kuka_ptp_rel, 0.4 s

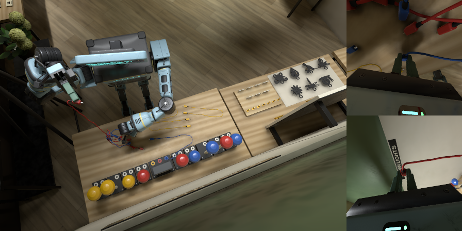R joints 155 30 -53 83 67 -77 123, 499 -146 1593, 92 38 -4, -1 -6 -100, 13. L joints 112 -2 -104 81 96 -86 38, 420 -48 831, -16 16 -97, -70 -71 0, 13. Torso joints 411. Base. Camera 848 85 2208, -33 13 -94, 24 97 5

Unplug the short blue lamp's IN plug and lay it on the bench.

R: PTP_REL {A1 -0.04, A2 0.05, A3 0.01, A4 -0.01, A5 0.02, A6 0.03, A7 -0.04}
R: GRIP(0.0)
L: PTP_REL {A1 -0.72, A2 -0.80, A3 -0.35, A4 -1.63, A5 -0.02, A6 -0.38, A7 -0.65}
L: GRIP(29.8)
